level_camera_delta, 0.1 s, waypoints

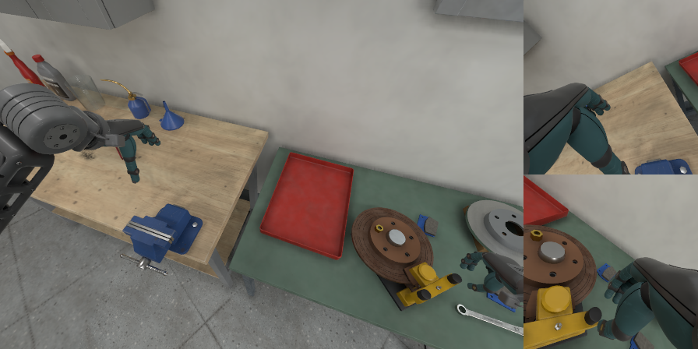R 559 617 131, 1 100 0, 33 0 94, 35, tips 15 23 124, 23 72 125, 6 73 125, -10 40 66. L -280 383 343, 0 100 0, -7 0 -100, 96, tips 15 12 123, 21 -106 124, 4 -106 125, -13 -107 122. Base. Camera 780, 0 79 61, 100 0 0

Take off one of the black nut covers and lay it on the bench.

R500500500499499500505t500497500i500502500m500502500r500500501 B500501500
